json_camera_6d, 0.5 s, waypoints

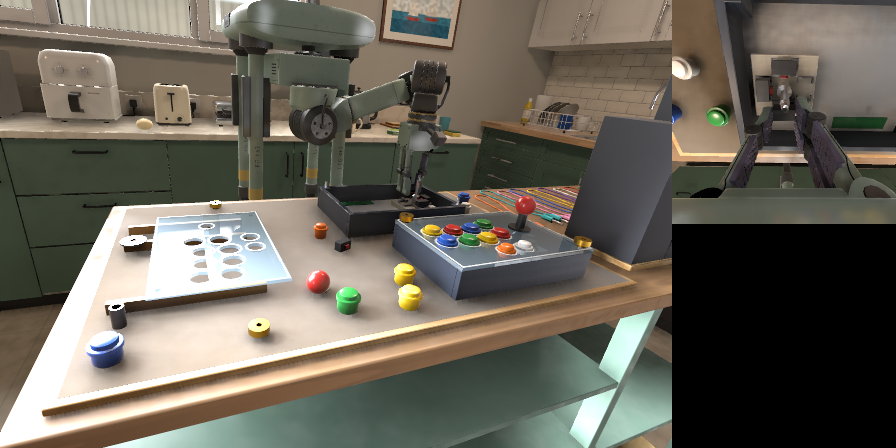R 183 -94 886, -8 92 38, -92 7 -38, 27. Base. Camera 305, 8 -92 -38
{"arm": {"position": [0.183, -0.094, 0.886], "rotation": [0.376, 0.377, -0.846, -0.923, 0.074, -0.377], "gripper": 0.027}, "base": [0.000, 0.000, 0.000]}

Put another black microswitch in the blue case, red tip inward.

{"arm": {"position": [0.182, -0.084, 0.890], "rotation": [0.376, 0.375, -0.848, -0.923, 0.074, -0.377], "gripper": 0.017}, "base": [0.000, 0.000, 0.000]}
